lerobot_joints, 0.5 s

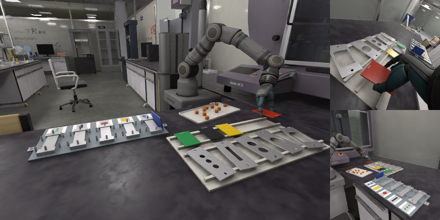R joints -21 34 3 88 130 -63 -39, 562 85 864, 34 3 -94, 9 -100 0, 35, tips 13 8 105, 13 72 105, 5 37 53. Torso joints 459. Base. Camera 1009 -529 1112, -87 34 -35, 37 93 -1
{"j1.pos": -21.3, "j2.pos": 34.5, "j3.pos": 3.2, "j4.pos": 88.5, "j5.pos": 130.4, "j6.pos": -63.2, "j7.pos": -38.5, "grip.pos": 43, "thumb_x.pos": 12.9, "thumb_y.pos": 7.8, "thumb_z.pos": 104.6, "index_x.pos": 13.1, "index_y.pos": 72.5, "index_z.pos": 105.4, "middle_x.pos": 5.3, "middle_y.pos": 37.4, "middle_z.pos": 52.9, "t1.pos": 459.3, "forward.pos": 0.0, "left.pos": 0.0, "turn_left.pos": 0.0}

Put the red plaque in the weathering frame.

{"j1.pos": -21.1, "j2.pos": 34.3, "j3.pos": 3.2, "j4.pos": 88.6, "j5.pos": 130.4, "j6.pos": -63.0, "j7.pos": -38.6, "grip.pos": 24, "thumb_x.pos": 13.9, "thumb_y.pos": 22.3, "thumb_z.pos": 103.5, "index_x.pos": 13.8, "index_y.pos": 60.0, "index_z.pos": 104.5, "middle_x.pos": 5.3, "middle_y.pos": 37.4, "middle_z.pos": 52.8, "t1.pos": 459.3, "forward.pos": -4.3, "left.pos": -26.1, "turn_left.pos": 0.0}
